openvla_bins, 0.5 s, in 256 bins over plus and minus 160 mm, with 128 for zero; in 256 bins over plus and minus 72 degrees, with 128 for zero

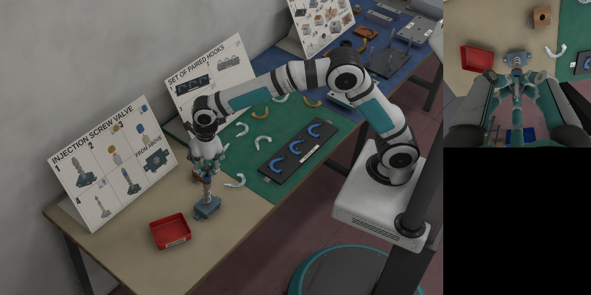R -49 68 1740, 0 70 72, 97 19 -18, 24, tips 0 -20 146, 19 -6 146, 12 16 146, -12 16 145, -18 -6 146. Base. Camera 1512, 0 -70 -72

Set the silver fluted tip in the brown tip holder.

128 115 116 128 128 129 15 128 127 129 129 128 129 129 129 129 127 129 129 127 128 129 128 128 128
